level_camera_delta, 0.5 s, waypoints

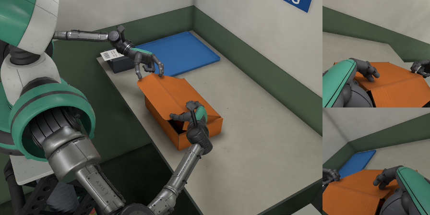R 64 772 816, -60 42 68, 76 4 65, 66, tips 15 6 124, 23 87 125, 6 87 125, -10 40 66, -22 39 60. L -52 770 1026, 23 42 -88, -96 -3 -27, 67, tips 15 -6 125, 24 -87 126, 6 -88 125, -10 -40 66, -21 -39 60. Base. Camera 957, -1 68 73, 100 1 0

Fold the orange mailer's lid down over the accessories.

R494499507500509500500t500500500i500499500m500500500r500500500l500500500 L503500490500491501499t500499500i500501500m500502500r500500500l500500500 B500500500
